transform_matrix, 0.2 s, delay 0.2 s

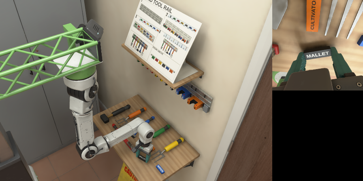R 570 -146 26, -13 -6 -99, 38 -93 1, 59. Base. Camera 54 -841 1375, 41 61 -68, 83 -56 0
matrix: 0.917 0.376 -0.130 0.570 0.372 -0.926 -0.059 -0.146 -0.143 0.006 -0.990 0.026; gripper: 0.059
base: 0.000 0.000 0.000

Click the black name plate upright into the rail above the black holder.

matrix: 0.939 0.343 0.031 0.608 0.344 -0.938 -0.043 -0.138 0.014 0.051 -0.999 0.092; gripper: 0.049
